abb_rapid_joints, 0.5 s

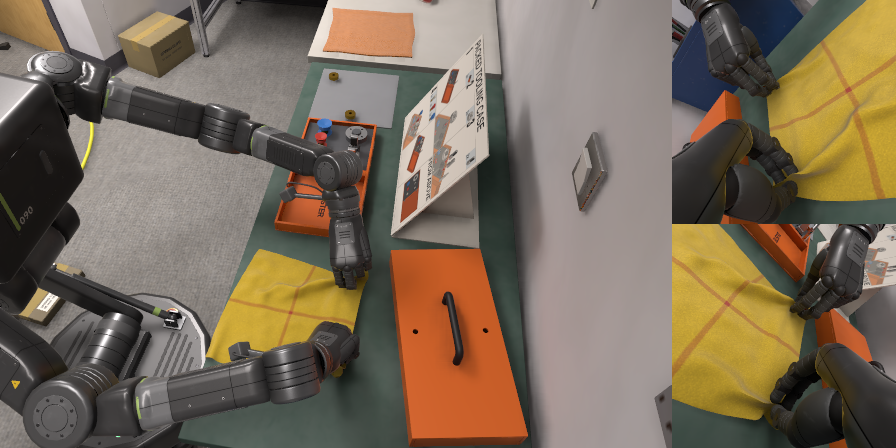R joints 74 22 -47 52 82 -74 -66, 665 -144 27, 18 0 -98, 16 99 3, 0, tips 16 41 122, 23 56 125, 6 57 124, -10 43 56, -22 42 51. L joints 75 12 -50 52 76 -69 -57, 664 40 29, 19 0 -98, -18 98 -3, 0, tips 16 -42 122, 24 -57 125, 6 -55 125, -10 -43 56, -22 -42 51. Torso joints 211. Base. Camera 734 -515 862, -11 63 -77, 98 17 0
T_ROB_R: MoveAbsJ [74.0,21.6,-47.2,52.3,82.1,-74.5,-66.4], vmax, fine, tool0;
T_ROB_R: g_MoveTo 0.0;
T_ROB_R: Set_thumb [15.8,41.5,122.2];
T_ROB_R: Set_index [23.0,56.1,124.7];
T_ROB_R: Set_middle [6.0,56.6,124.4];
T_ROB_R: Set_ring [-10.5,42.9,56.0];
T_ROB_R: Set_little [-21.9,41.7,51.1];
T_ROB_L: MoveAbsJ [75.1,11.8,-50.5,52.0,76.2,-69.5,-56.8], vmax, fine, tool0;
T_ROB_L: g_MoveTo 0.0;
T_ROB_L: Set_thumb [15.9,-41.7,122.3];
T_ROB_L: Set_index [23.8,-57.0,124.6];
T_ROB_L: Set_middle [6.0,-55.3,124.5];
T_ROB_L: Set_ring [-10.4,-43.1,55.7];
T_ROB_L: Set_little [-22.0,-42.0,50.7];
Set_torso [211.4];
Set_base [0.0,0.0,0.0];

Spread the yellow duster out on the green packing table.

T_ROB_R: MoveAbsJ [76.1,17.8,-46.7,42.7,81.9,-72.4,-73.2], vmax, fine, tool0;
T_ROB_R: g_MoveTo 0.5;
T_ROB_R: Set_thumb [16.8,49.5,119.2];
T_ROB_R: Set_index [22.3,51.3,122.4];
T_ROB_R: Set_middle [5.6,52.4,122.1];
T_ROB_R: Set_ring [-10.7,43.1,55.9];
T_ROB_R: Set_little [-21.2,41.0,51.2];
T_ROB_L: MoveAbsJ [77.3,7.8,-49.6,41.4,76.8,-67.2,-64.1], vmax, fine, tool0;
T_ROB_L: g_MoveTo 0.3;
T_ROB_L: Set_thumb [16.7,-48.9,119.9];
T_ROB_L: Set_index [22.7,-51.6,122.7];
T_ROB_L: Set_middle [5.7,-50.4,122.3];
T_ROB_L: Set_ring [-10.6,-43.4,55.6];
T_ROB_L: Set_little [-21.6,-41.9,50.6];
Set_base [0.0,-0.1,0.0];
